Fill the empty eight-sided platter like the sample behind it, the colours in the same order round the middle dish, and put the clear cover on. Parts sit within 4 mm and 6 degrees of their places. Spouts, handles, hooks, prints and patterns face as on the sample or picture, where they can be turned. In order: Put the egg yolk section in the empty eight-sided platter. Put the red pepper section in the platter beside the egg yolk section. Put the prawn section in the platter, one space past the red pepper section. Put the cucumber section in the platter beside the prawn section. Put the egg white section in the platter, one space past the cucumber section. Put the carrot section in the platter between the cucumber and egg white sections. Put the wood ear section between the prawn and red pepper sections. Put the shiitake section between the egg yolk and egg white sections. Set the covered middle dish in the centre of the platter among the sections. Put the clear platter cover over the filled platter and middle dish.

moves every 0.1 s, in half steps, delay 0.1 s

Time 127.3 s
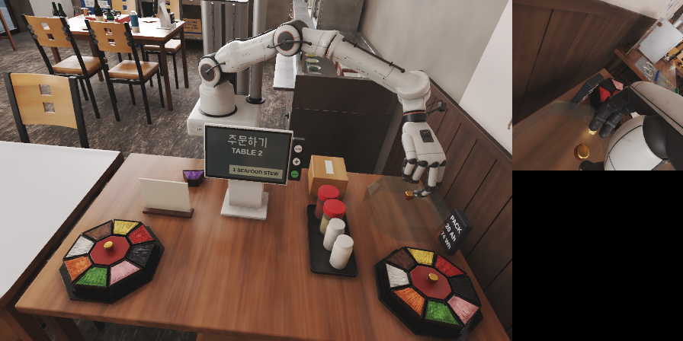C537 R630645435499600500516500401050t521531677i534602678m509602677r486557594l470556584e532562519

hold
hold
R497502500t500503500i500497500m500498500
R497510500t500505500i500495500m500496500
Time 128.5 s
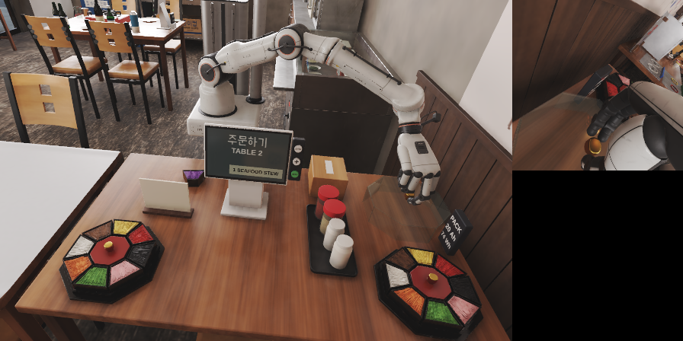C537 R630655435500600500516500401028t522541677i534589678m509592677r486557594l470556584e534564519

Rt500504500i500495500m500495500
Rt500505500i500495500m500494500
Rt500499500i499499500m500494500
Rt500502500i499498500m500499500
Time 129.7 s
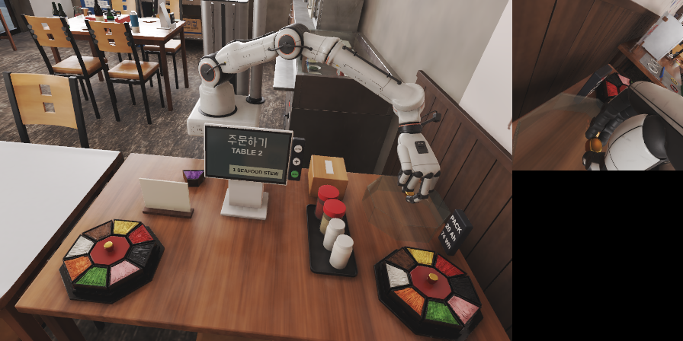C537 R629652435500600500516500401017t521546677i534584679m509585678r486557586l470557577e533563519

R466412479t503531489i497483494m499486494r499501496l500501497
R450406473r499501496l500501497
R443408470
R442412467r500502498l500501498
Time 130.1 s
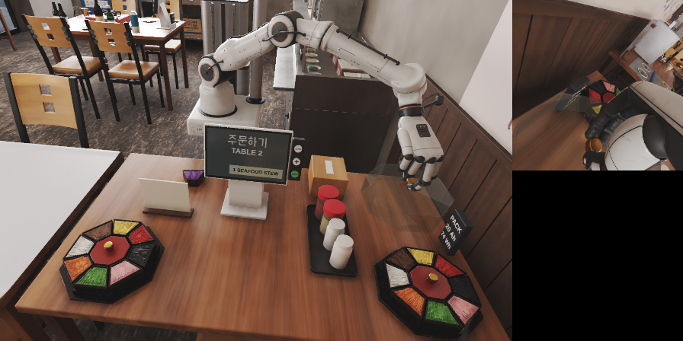C537 R622636430501600500516500401016t521546677i535583679m508584678r486558581l469558574e527555519

R438414466
R432418464
R428424463t504530489r499502499
R423430460
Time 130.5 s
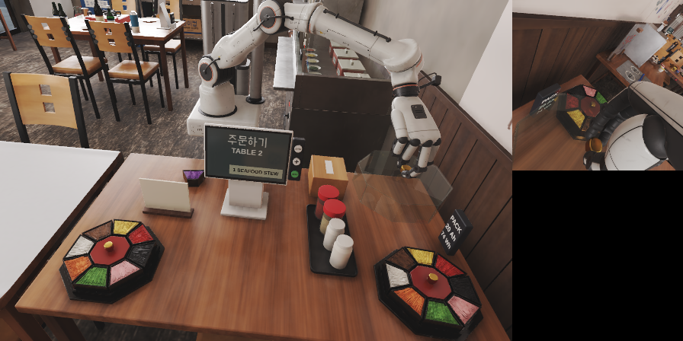C537 R608618422501600500516500401016t521546677i535583678m508584678r486559580l469559572e518545518

R417434460
R417434460
R416434462
R416434465
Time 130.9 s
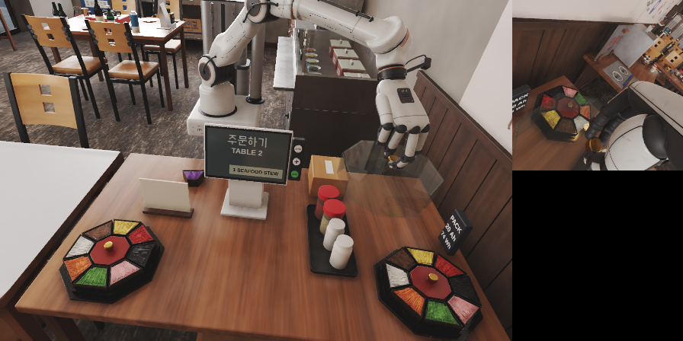C537 R591605413501600501517500401016t521546677i535583679m508584678r485561579l469559572e508537518

R416434465
R417434468499500502500
R414436468
R413436470
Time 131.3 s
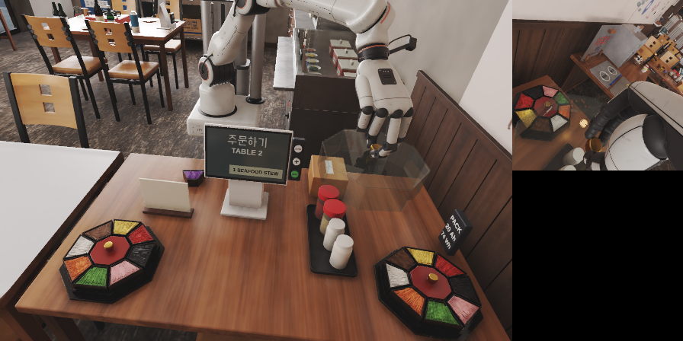C537 R571590405501600500517500401016t521546677i535583679m508584678r485561579l469559572e497531518

R411442468
R408456469
R403476470
R400498470
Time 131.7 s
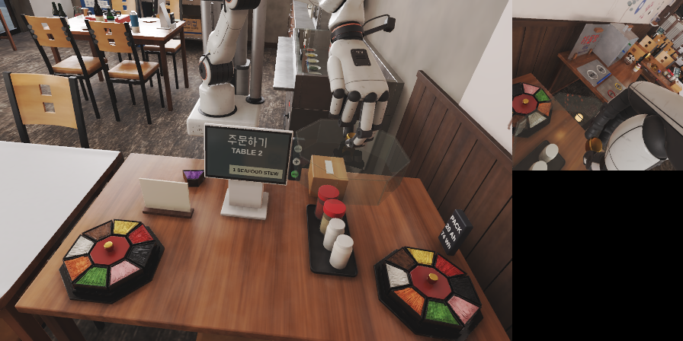C537 R554582398501600500517500401016t521546677i535583679m508584678r485561579l469559572e491529518

R399512472
R399524474t505530489i495483493
R423522482
R462510494
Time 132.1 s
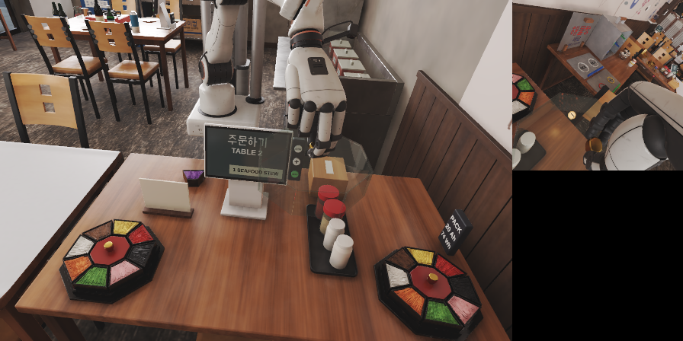C537 R531587392501600501517500401016t521546677i534584679m508584678r485561579l469559572e481526519

hold
hold
hold
hold
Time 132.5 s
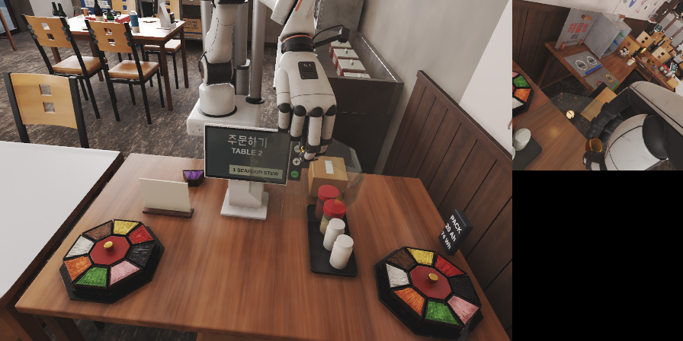C537 R530587392500600500517500401016t521546677i533584678m508584678r485561579l469559572e481526519

hold
R498494503
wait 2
R455512494
R415528484
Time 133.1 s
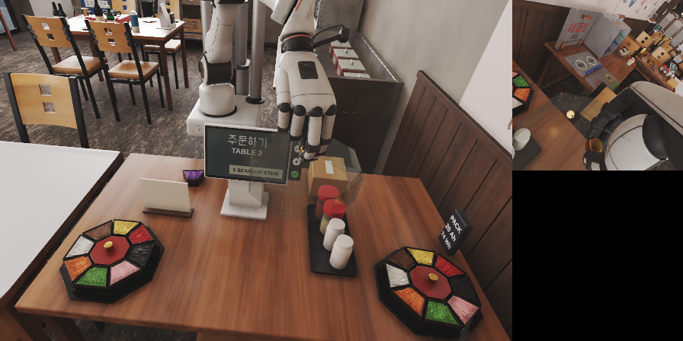C537 R530587392500600500517500401016t521546677i533584678m508584678r485561579l469559572e481526519

R391536478
R396534482
R398534486
R398534486
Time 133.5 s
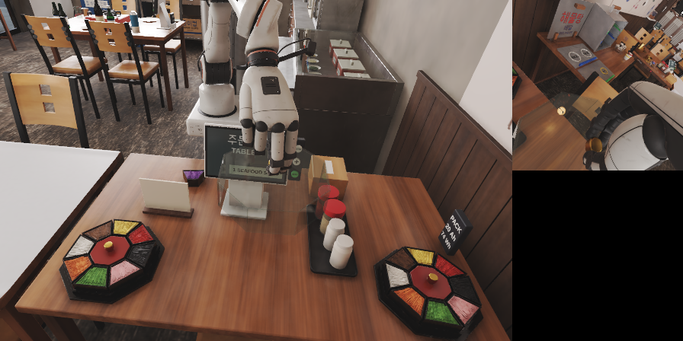C537 R508596387501600501517500401016t521546677i533584678m508584678r485561579l469559572e473525519

R397532488
R396534489
R397534490
R399534492
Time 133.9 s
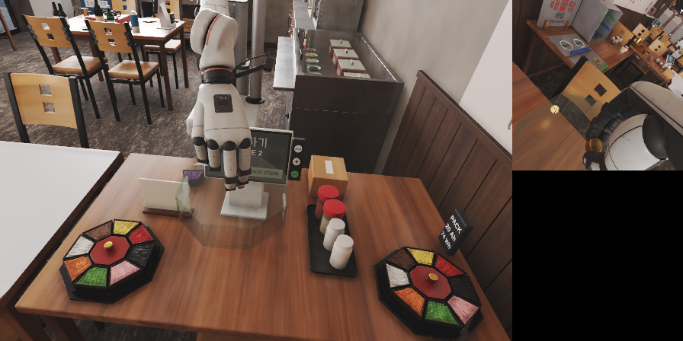C537 R489603384501600500517500401016t521546677i533584678m508584678r485561579l469559572e468525517

R396534495
R395534496
R397532498
R397534500
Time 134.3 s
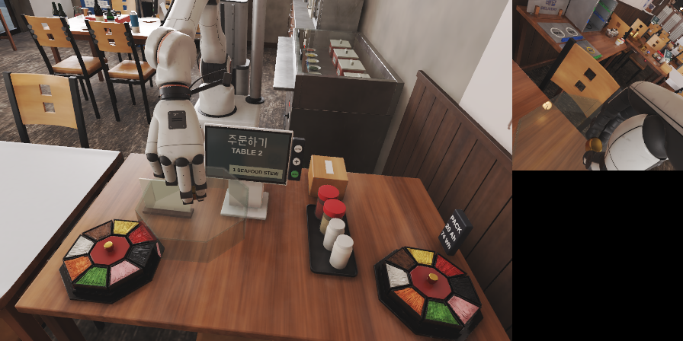C537 R467611382501600500517500402016t521546677i533584678m508584678r485561579l469559572e462527515

R396534502502502501500
R398534503
R399532504
R398532506
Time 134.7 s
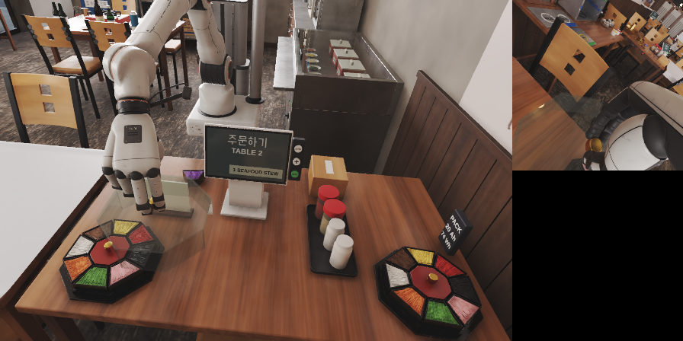C537 R442621382501600501517501401016t521546677i533584678m508584678r485561579l469559572e452531510

R398532506
R398534509
R407534510
R420530510
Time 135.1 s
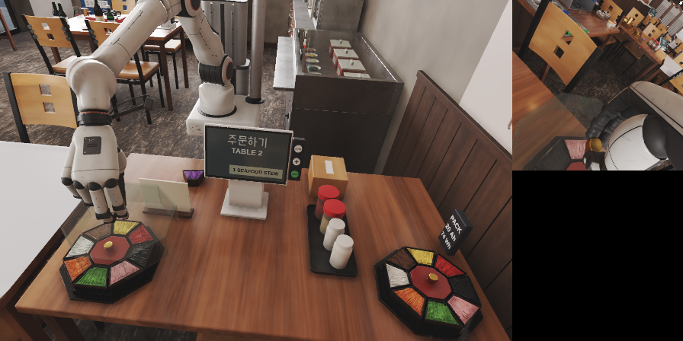C537 R422628383501600501517501401016t521546677i533584678m508584678r485561579l469559572e445535507

R445522506
R472514504
R490504503
hold
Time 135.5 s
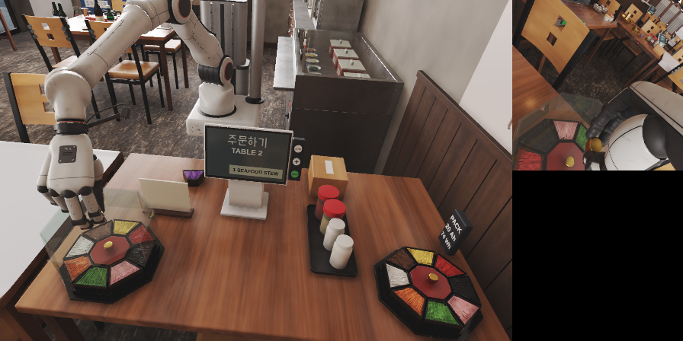C537 R410634384501600501517501401016t521546677i533584678m508584678r485561579l469559572e439539504

Rt503529489i497482493
R503496502
hold
R500500503498500499500
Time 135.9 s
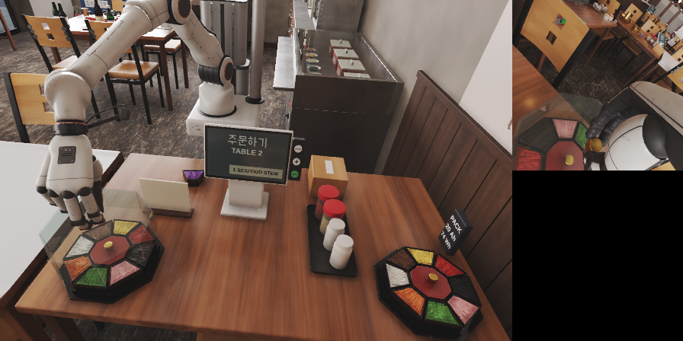C537 R409635384501600501517501401016t521546676i534584678m508584678r485561579l469559572e439539504

R498506503
R496520505497502498500
R499532504496502495500
R499542504
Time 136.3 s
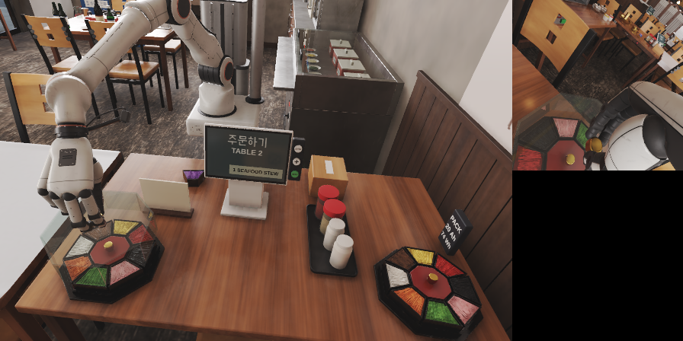C537 R409637384502600500516499401016t521546676i534583678m508584678r485561579l469559572e438539504

R500546503
R500542503
R500534503
R500524503
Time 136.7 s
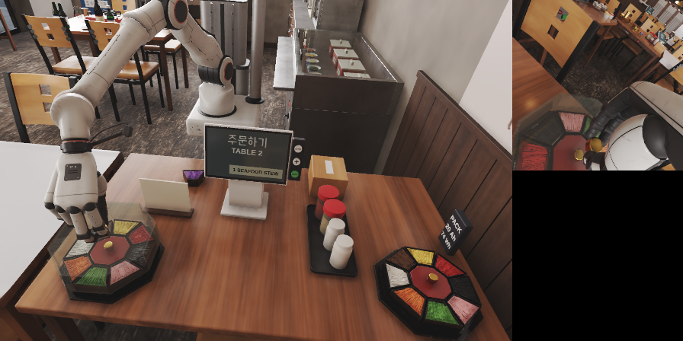C537 R409647385504600499516498401016t521546676i534583678m508584678r485561579l469559572e437542502

R500518503
R500510503
R500504503
hold
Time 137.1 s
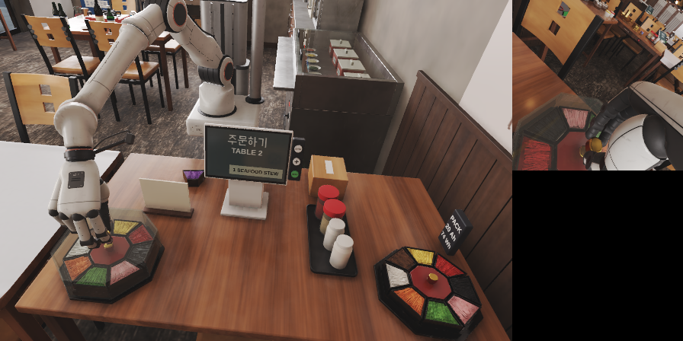C537 R409652385504600499516498401016t521546676i534583678m508584678r485561579l469559572e436543501

R499500502
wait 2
Rt502515496i498491497m500494497
Rt499500500i500499500m500499500
R499496502t500499500i500501500m500501500
R499492502t500499500i500502500m500502500
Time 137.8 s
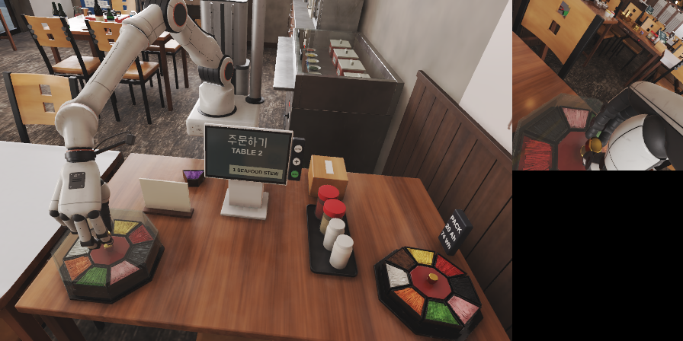C537 R409652385504600499516498401018t521544677i535584679m508584678r485561579l469559572e436544500

R499486502t500499500m500502500
R499476502t500498500i500502500m500503500
R499464502497500500500t500492499i500510499m500508500r500500504l501498504
R500452500493500502500t500487500i499515499m501513500r500498505l500498504
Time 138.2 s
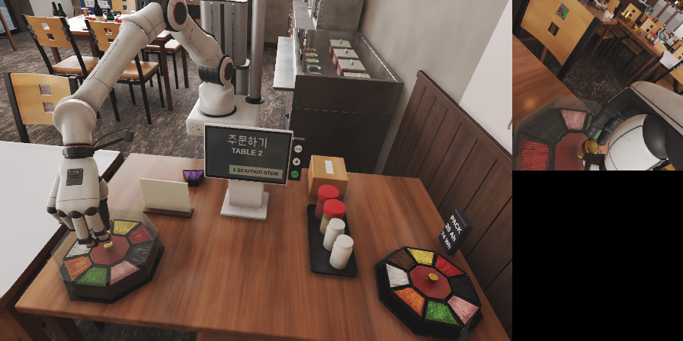C537 R409649384504600498516498401023t521542677i535587679m508588678r485561579l469559572e436543501

R499448494485498506500t500484500i499518500m501517500r500497510l501497508
R498450489478496509500t500486500i499515500m501516500l501498506
R497456488473496510500t500492500r500500505l501500505
R495456486470498510500r500500503l501500502
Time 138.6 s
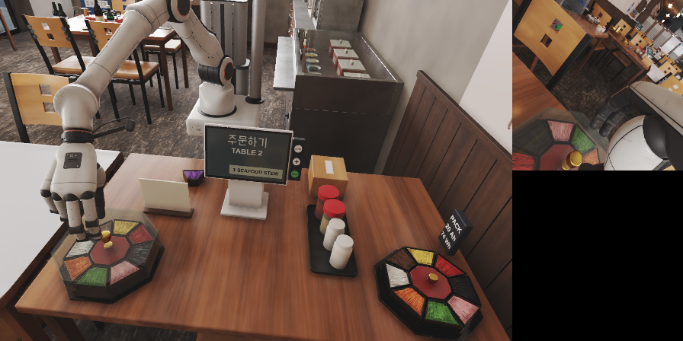C537 R408637381498598483519483403063t521524677i533609678m509608678r486558590l469556581e439536507

R494456485468500509500r500500503l501500503
R495456484470500507500l500500502
R495458484470500507500r500499502l500500502
R495458484468500509500
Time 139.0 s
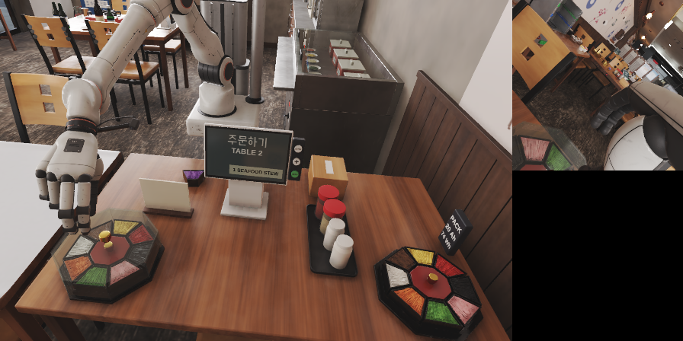C537 R407629376492593463520465409065t521523677i533610678m509610678r486558593l469556584e440533511

R496462485470502507500
R496462485471502506500
R497472488476502505500
R498482493485502504500
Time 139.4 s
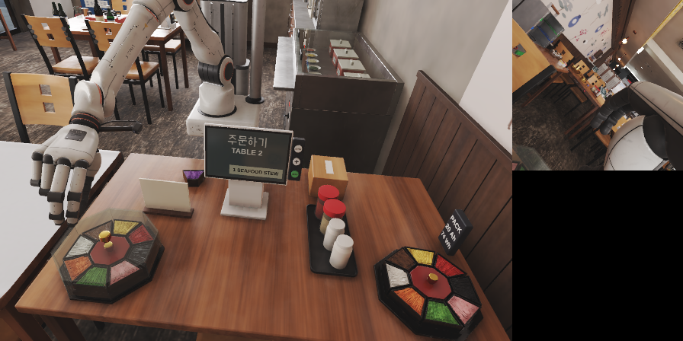C537 R405619372486581442521446419065t521523677i533610678m509610678r486557594l469556584e441531513

hold
R503496500
hold
hold
hold
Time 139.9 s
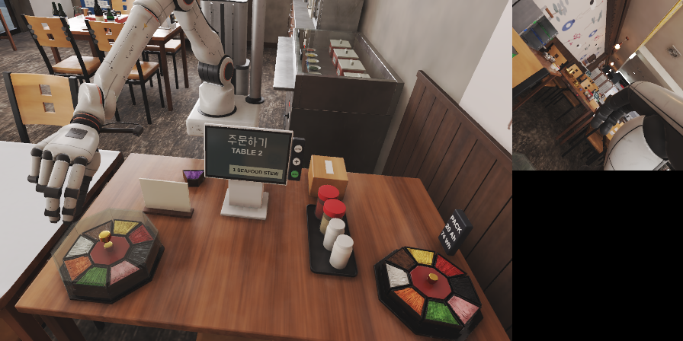C537 R405618371485579440521444420065t521523677i533610678m509610678r486557594l469556584e441531513

R500498503498500499500
hold
hold
hold
hold
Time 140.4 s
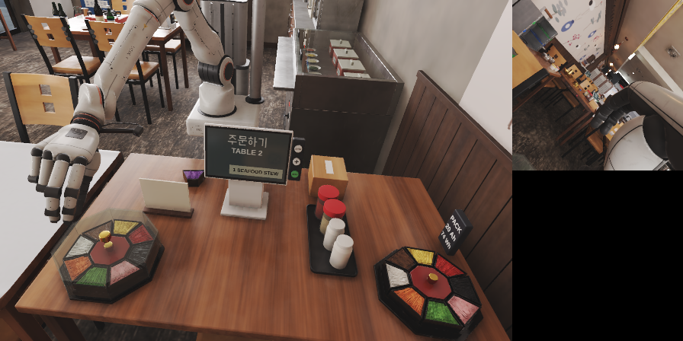C537 R405618371486579440521443421065t521523677i533610678m509610678r486557594l469556584e441531513

hold
hold
hold
hold
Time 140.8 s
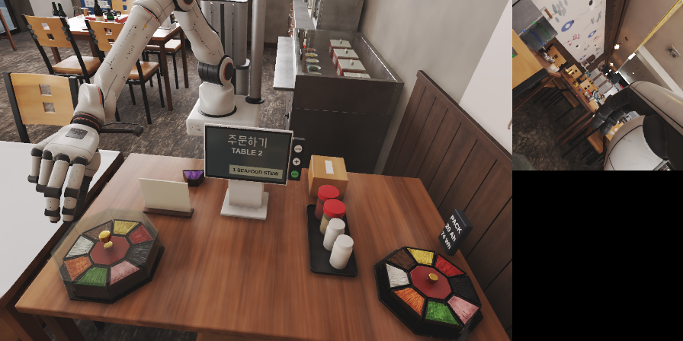C537 R405618371486579440521443421065t521523677i533610678m509610678r486557594l469556584e441531513

hold
hold
hold
hold
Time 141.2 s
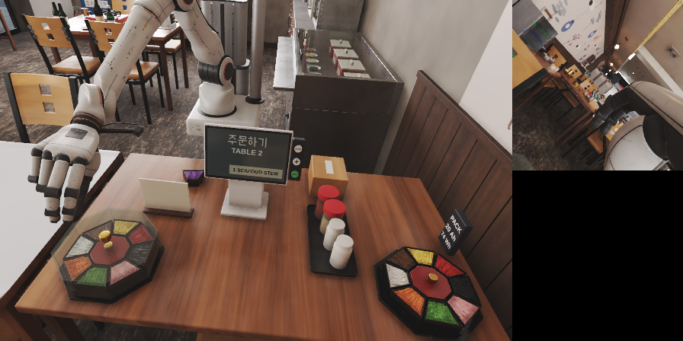C537 R405618371486579440521443421065t521523677i533610678m509610678r486557594l469556584e441531513

done
